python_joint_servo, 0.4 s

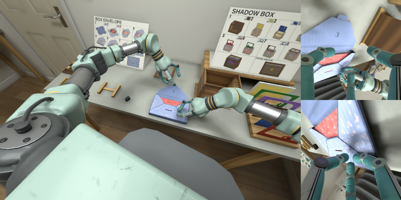R joints 74 26 -97 95 -88 54 -5, 441 49 42, -19 65 -74, -73 -59 -33, 10, tips 0 -14 146, 10 7 146, -12 6 147. L joints 71 40 -71 74 -96 84 -26, 586 159 107, 2 -64 -77, 88 -36 32, 73, tips 0 45 147, 36 -23 146, -39 -22 147. Torso joints 356. Base. Head 29 53. Camera 91 36 582, 52 29 -81, 48 -88 0
right.servo_j([1.299, 0.458, -1.688, 1.661, -1.530, 0.934, -0.079])
right.gripper.move(0.010)
right.move_thumb(0.000, -0.014, 0.146)
right.move_index(0.010, 0.007, 0.146)
right.move_middle(-0.012, 0.006, 0.147)
left.servo_j([1.234, 0.698, -1.240, 1.297, -1.677, 1.468, -0.461])
left.gripper.move(0.073)
left.move_thumb(0.000, 0.045, 0.147)
left.move_index(0.036, -0.023, 0.146)
left.move_middle(-0.039, -0.022, 0.147)
torso.move(0.356)
base.move(0.000, 0.000, 0.000)
head.move(0.501, 0.932)

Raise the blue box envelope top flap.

right.servo_j([1.293, 0.457, -1.688, 1.652, -1.527, 0.934, -0.089])
right.gripper.move(0.019)
right.move_index(0.022, 0.011, 0.150)
right.move_middle(-0.012, 0.007, 0.147)
left.servo_j([1.230, 0.636, -1.254, 1.091, -1.645, 1.502, -0.631])
left.gripper.move(0.074)
left.move_index(0.039, -0.022, 0.146)
